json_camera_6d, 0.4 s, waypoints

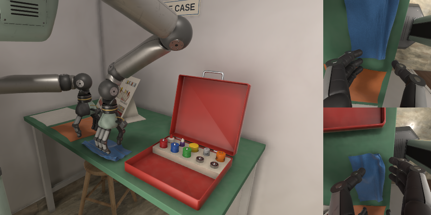R -205 155 830, -2 95 31, -60 23 -77, 56, tips 0 -38 145, 23 36 146, 0 36 147, -23 36 147. L -348 109 950, -2 95 32, -61 24 -76, 69, tips 0 45 145, 23 -42 146, 0 -42 147, -23 -42 146. Base. Camera 481, 2 -95 -31
{"right": {"position": [-0.205, 0.155, 0.830], "rotation": [0.801, 0.201, -0.563, -0.598, 0.232, -0.767], "gripper": 0.056, "thumb": [0.000, -0.038, 0.145], "index": [0.023, 0.036, 0.146], "middle": [0.000, 0.036, 0.147], "ring": [-0.023, 0.036, 0.147]}, "left": {"position": [-0.348, 0.109, 0.950], "rotation": [0.794, 0.213, -0.570, -0.608, 0.240, -0.757], "gripper": 0.069, "thumb": [0.000, 0.045, 0.145], "index": [0.023, -0.042, 0.146], "middle": [0.000, -0.042, 0.147], "ring": [-0.023, -0.042, 0.146]}, "base": [0.000, 0.000, 0.000]}

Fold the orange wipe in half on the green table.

{"right": {"position": [-0.183, 0.143, 0.863], "rotation": [0.796, 0.203, -0.570, -0.605, 0.230, -0.762], "gripper": 0.060, "thumb": [0.000, -0.040, 0.145], "index": [0.023, 0.038, 0.146], "middle": [0.000, 0.038, 0.147], "ring": [-0.023, 0.038, 0.147]}, "left": {"position": [-0.327, 0.100, 0.976], "rotation": [0.789, 0.215, -0.576, -0.614, 0.237, -0.752], "gripper": 0.058, "thumb": [0.000, 0.037, 0.144], "index": [0.023, -0.036, 0.146], "middle": [0.000, -0.036, 0.147], "ring": [-0.023, -0.036, 0.146]}, "base": [0.000, 0.000, 0.000]}
